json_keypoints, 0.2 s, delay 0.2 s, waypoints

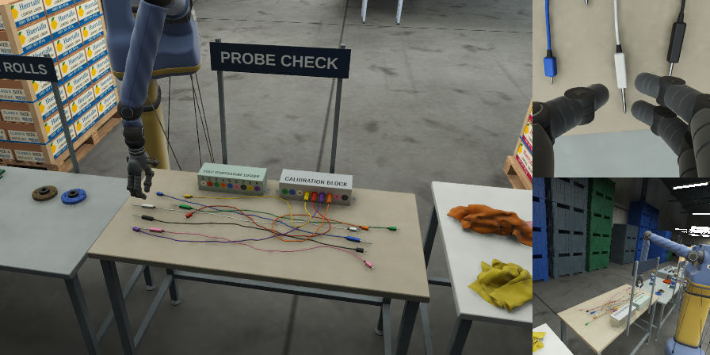R -110 -810 82, -1 0 -100, -47 -88 1, 23, tips 0 -24 176, 15 22 178, -15 21 178. Base. Camera 144 -2406 1123, 13 83 -54, 99 -15 0
{"arm": {"points": [-108.8, -809.4, 202.4, -99.6, -790.6, 82.3, -119.9, -828.7, 82.6], "thumb": [0.0, -23.8, 176.4], "index": [15.2, 22.2, 178.1], "middle": [-15.2, 21.5, 178.3]}, "base": [0.0, 0.0, 0.000]}

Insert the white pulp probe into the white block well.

{"arm": {"points": [-108.3, -808.4, 198.8, -100.3, -788.8, 78.7, -118.2, -828.3, 78.9], "thumb": [0.0, -23.9, 176.4], "index": [15.2, 21.7, 177.8], "middle": [-15.2, 21.8, 178.0]}, "base": [0.3, 0.7, -0.001]}
